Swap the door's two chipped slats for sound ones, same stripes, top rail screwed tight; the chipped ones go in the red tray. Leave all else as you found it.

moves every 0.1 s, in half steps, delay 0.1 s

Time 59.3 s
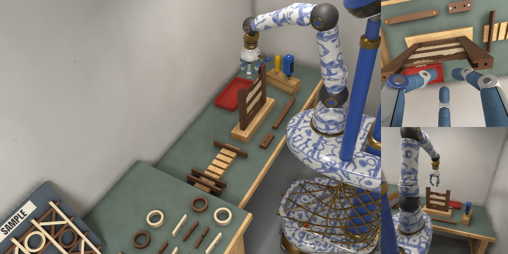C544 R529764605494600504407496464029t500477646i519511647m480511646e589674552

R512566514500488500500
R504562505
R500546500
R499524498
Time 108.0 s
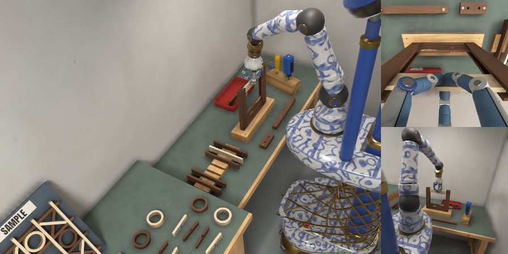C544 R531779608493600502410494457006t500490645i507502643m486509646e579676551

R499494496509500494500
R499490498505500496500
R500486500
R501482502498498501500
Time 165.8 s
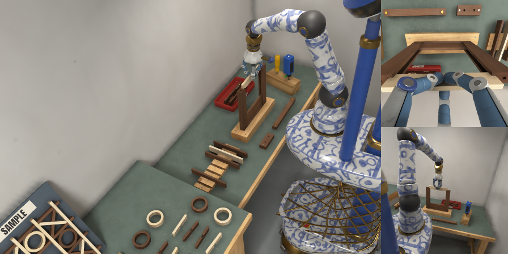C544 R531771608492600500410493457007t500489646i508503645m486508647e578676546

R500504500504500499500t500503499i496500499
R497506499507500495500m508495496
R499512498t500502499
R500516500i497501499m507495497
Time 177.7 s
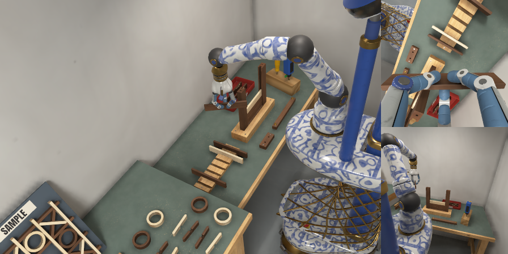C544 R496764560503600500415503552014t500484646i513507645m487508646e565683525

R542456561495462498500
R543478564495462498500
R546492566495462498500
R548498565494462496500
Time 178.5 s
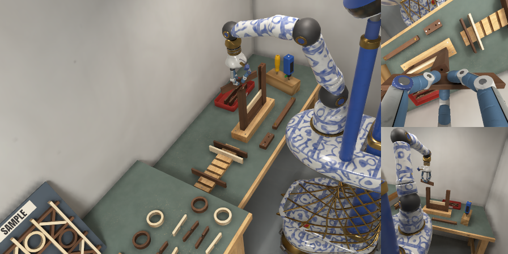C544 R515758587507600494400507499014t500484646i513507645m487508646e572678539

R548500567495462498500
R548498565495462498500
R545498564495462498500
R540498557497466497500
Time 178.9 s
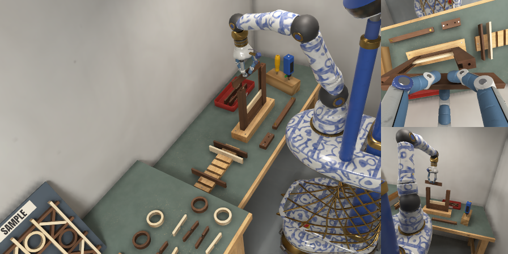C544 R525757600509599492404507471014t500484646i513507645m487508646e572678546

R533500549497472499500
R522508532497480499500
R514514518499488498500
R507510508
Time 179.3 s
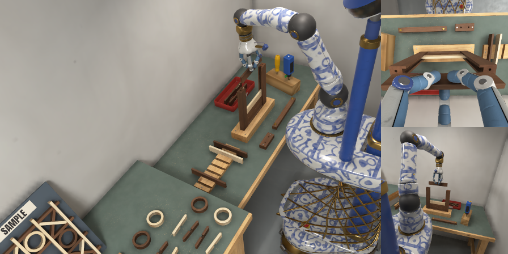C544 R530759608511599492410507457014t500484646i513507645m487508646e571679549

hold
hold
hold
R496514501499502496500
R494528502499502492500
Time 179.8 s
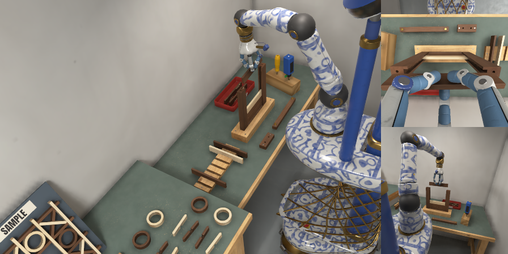C544 R531760608512599492410507456014t500484646i513507645m487508646e569680550

R494532502498502490500e461518500
R498528501498502490500
R500520500
R498512501
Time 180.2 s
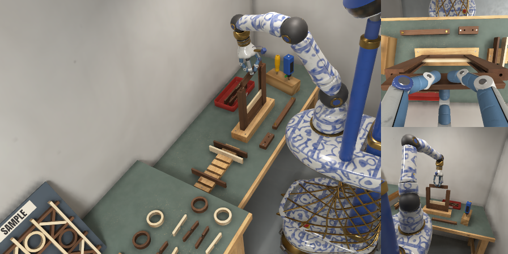C544 R530766609519598491410513458014t500484646i513507645m487508646e563683550

R494504502i498501500
R491502504
R492500501
R497498497m503497499
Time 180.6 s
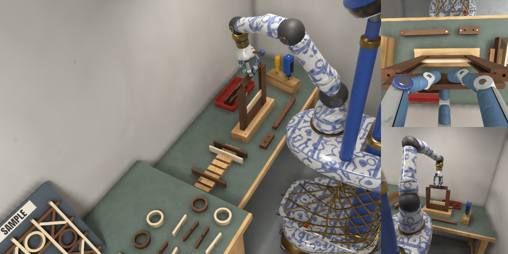C544 R529767609519598490410513458014t500485646i513507645m486508646e561684551

R500498494503502501500i497500499
R503500492501504504500
R505502496499504507500m504498498
R506504498495502509500i498501500
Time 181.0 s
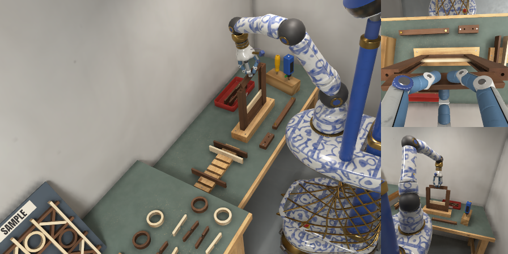C544 R529767608517598491409512459014t500485646i512506645m486506646e563683550

R503504501496500506500m505499498
R501502502497498503500
R496500501500494504500
R496500501503492507500
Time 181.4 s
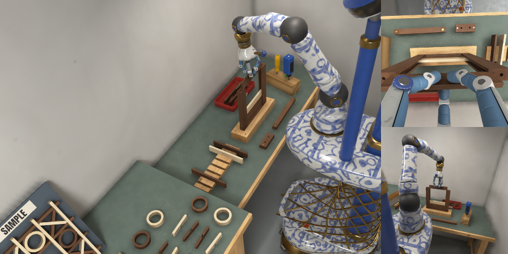C544 R529768608513598488409507458014t500485646i512506645m486507646e565682551

R500500500506496509500
R504500499506498510500t500501500
R507500497508502514500
R507502495510502515500
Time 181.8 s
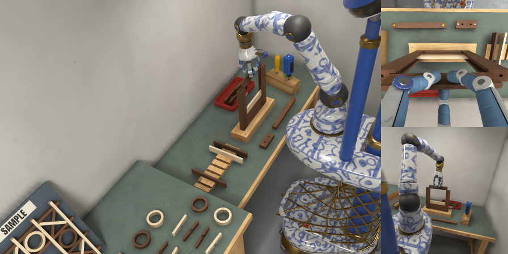C544 R529768608507600493410503456013t500485646i512506645m486507646e570679549

R507504495510502513500i499500499
R505506496506502510500
R502506499503502507500
R500502500i499501500
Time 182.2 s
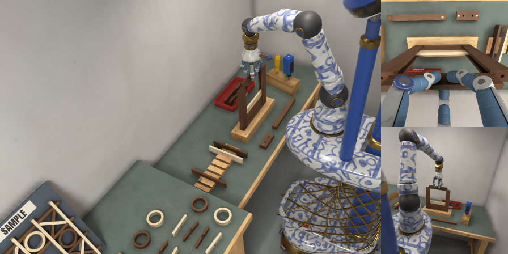C544 R530769608497600498409497458013t500485646i512506645m486507646e577677548

hold
hold
R503502501498500501500t500502499i497500499m505498498
R503506503494500502500t500504498i495499498m507497497
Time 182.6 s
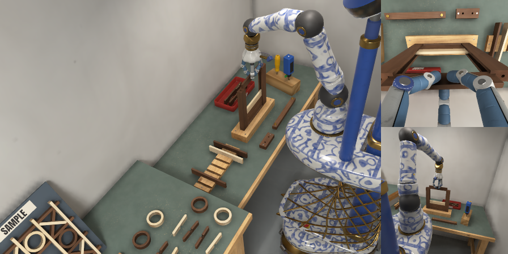C544 R530769608496600498409496458014t500485646i513506645m486507646e577677548

Ri494499498m507496497
R501502502t500504498m508496496
R500504500506500498500m508495496
R497508499509500496500t500503499
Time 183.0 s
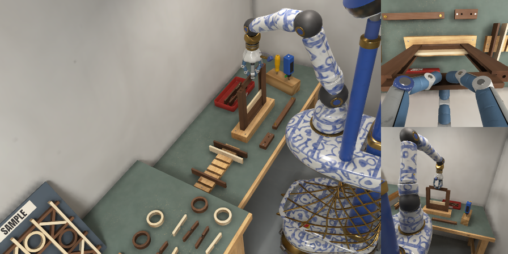C544 R530770608496600496409494458011t500486645i511505645m487507646e576677548

R497510499
R500516500
R502528499i496501499
R502538499m508494496
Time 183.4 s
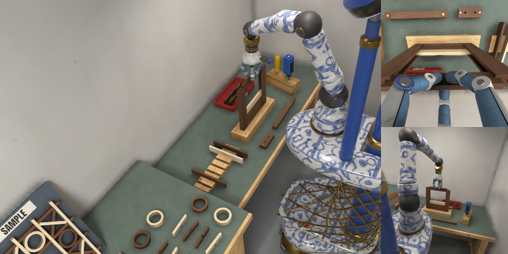C544 R530774608497600500409497458011t500487645i511505645m487508646e575677548

R502546499498500501500
R502552499e467516505
R499554498i495501498m509494495
R499556498t500503499i494501498m509493495
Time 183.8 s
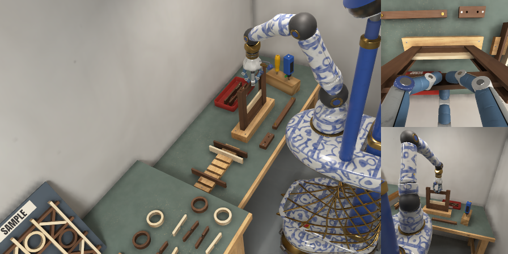C544 R530784608497600499409497458011t500487645i511505645m487507646e569680549

R502554499500500500500t500504498i494501497m511493494
R502554499t500505498i494501498m512493494
R499554498m512493493
R502552499m512493494
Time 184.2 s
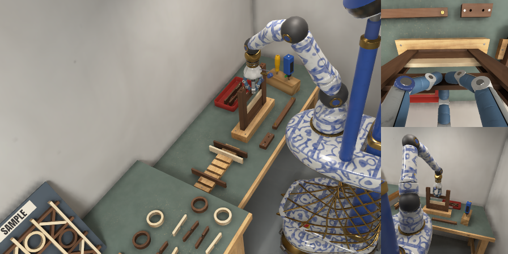C544 R530797608497600499409497458009t500488645i510504644m486507646e562684552

R502542499
R502528499i494502498
R502514499t500503498
R500504500
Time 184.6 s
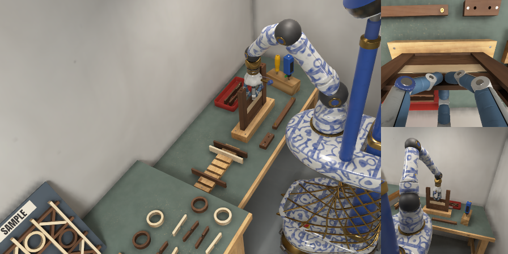C544 R530803608497600499409497458009t500488645i509504644m486507646e559686554

hold
hold
hold
Rt500502499i496501498m509495495
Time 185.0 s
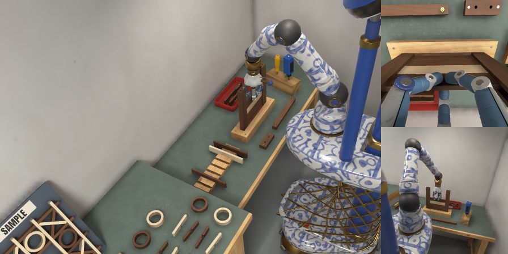C544 R530804608497600499409497458009t500488644i509504644m486507646e559686554

Rt500501500i498501500m503498499
Rt500499500i501500500m499500500
Ri501501500m499501500
Rt500498500i502501500m499501500
Rt500497500i503502500m499501500
Rt500497500
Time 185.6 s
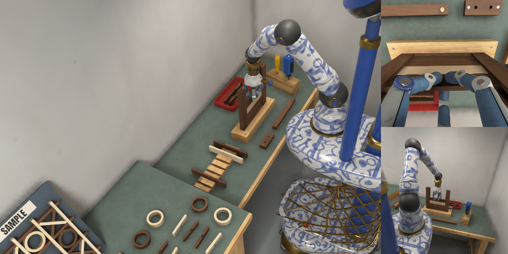C544 R530804607497600499409497458013t500487645i511505644m484508647e559686554

hold
R500496500t500498501i502502501m499501500
R500480500t500497502i503503502
R500458500t500496502i504504502m499501500
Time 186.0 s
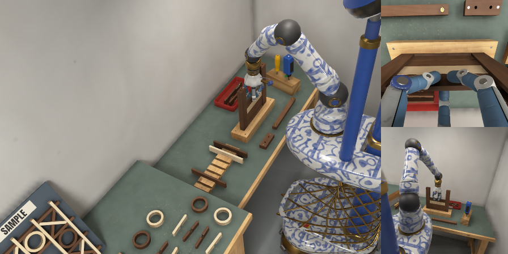C544 R530802607497600499409497458018t500483645i514507645m483509647e560686554

R500432500m499501500e531478477
R500412500t500497501i504503501m498502500
R500400500
R500394500t500497500
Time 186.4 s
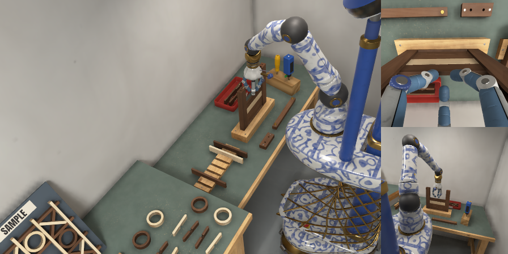C544 R530788607497600499409497458025t500480647i517510646m482510647e569680549

R500398500
R497406499i501501500m499501500
R495428493499506498500
R490448487500512500500
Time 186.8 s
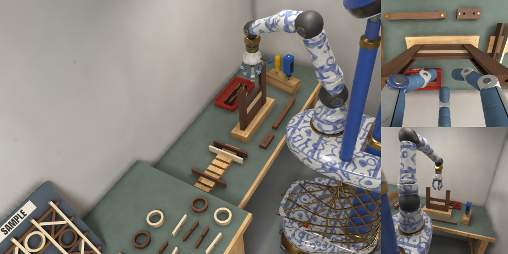C544 R530768607497600499409497458029t500477647i519511647m481511647e579676547

R482470477500520500500
R473484466500530500500
R468496459502536499500
R467500455502538499500e496500480
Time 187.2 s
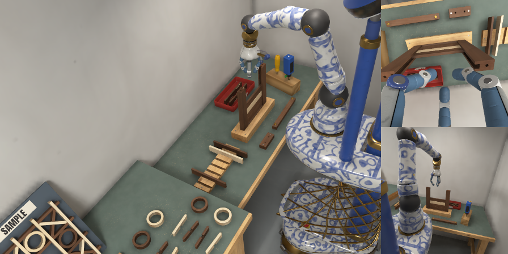C544 R526762602497600500403497475030t500477647i520512647m480512647e582675545

R469502454500538500500e494500479
R467500455501538502500e494502481
R467500455503538501500
R467500455503538501500
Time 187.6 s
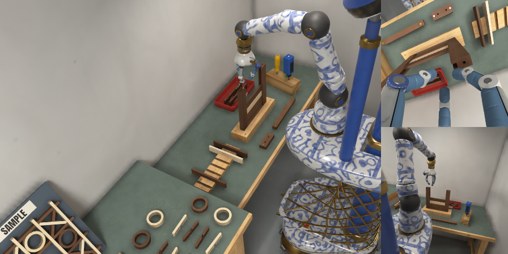C544 R518762591498600503400498505030t500477647i520512647m480512647e580675541

R467502455500538500500
R469502454500538500500
R469502454500538500500
R469500454501538502500
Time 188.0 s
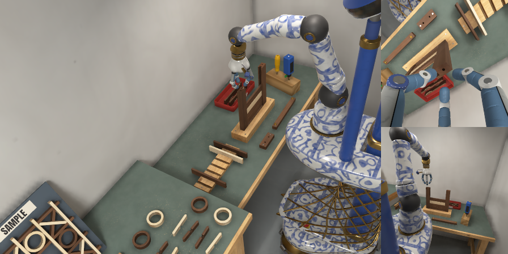C544 R513763583499600504404498529030t500477647i520512647m480512647e577676536

R467500455501540502500
R467502455503538501500
R467502455502538499500
R467502455500538500500
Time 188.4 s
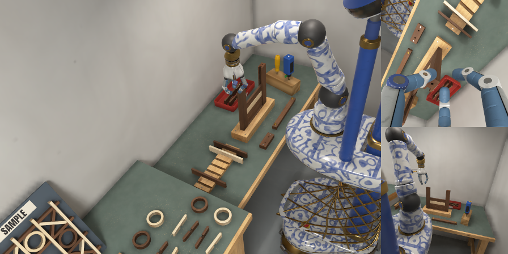C544 R506763573500600506416497555030t500477647i520512647m480512647e573679531

R467508455501540502500e471518464
R467518455501538502500
R466536453503536501500
R467558455502532499500
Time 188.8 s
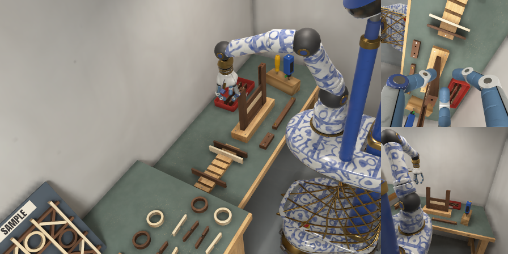C544 R499765563502600506435497576030t500477647i520512647m480512647e567683524

R474580461500524500500
R480594471499514503500
R484604476499510503500
R485606478500508500500e453544474
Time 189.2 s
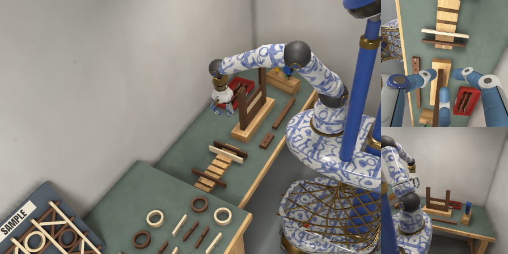C544 R493783556503600506448496585030t500477647i520512647m480512647e557690518

R485606478500508500500e451548475
R485604478499508503500e453550480
R485604478499506503500
R487604479501506502500
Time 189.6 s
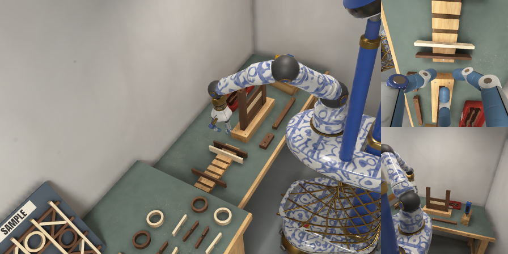C544 R490805551504600506453497588030t500477647i520512647m480512647e546702513

R489600483501506502500
R493592488
R497570493498502501500
R499548496
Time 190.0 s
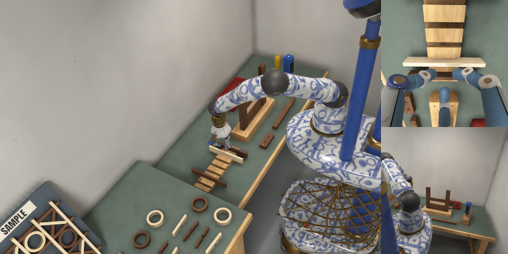C544 R488827548505600506456496590030t500477647i520512647m480512647e538712512

R499524498
hold
hold
hold
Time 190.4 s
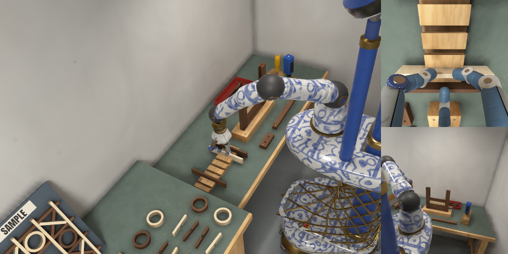C544 R488830548504600506457497590030t500477647i520512647m480512647e537714513

hold
R499518503
R498536505500502500500i500499500m501499500
R498542505t500504499i495497498m505497498
R499534503t500502500i499499500m502499500e487524499
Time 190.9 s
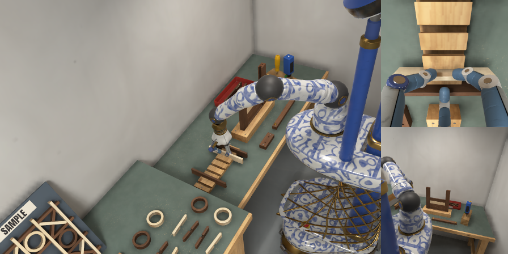C544 R487835548504600506457497590029t500477647i520511647m480511647e535718514

R500518500t500503499i496498498m504498498e494514496
Rt500499501i501501501m499500501
R500500500
Rt500501501i500500501m500500501
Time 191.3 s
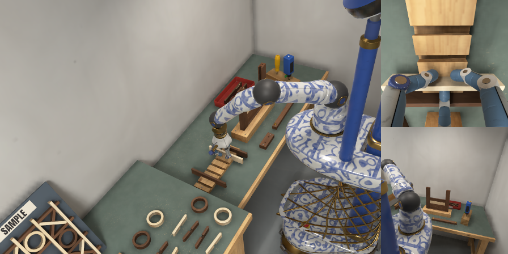C544 R487839548504600506457497590024t500480646i517510646m483510646e534720513

Rt500505500i497498500m504498500
Ri496497500
Rt500505500i496497500m505497500
Rt500505500i496498500m504497500
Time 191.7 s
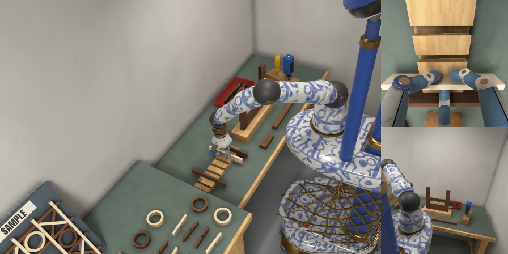C544 R487839548504600506457497590016t500484647i514508647m486508647e534720513

Rt500502500i498499500m501500500
Rt500503498i496498498m504497497
Rt500503498i495497497m507496496
Rt500505498i494497497m509495496
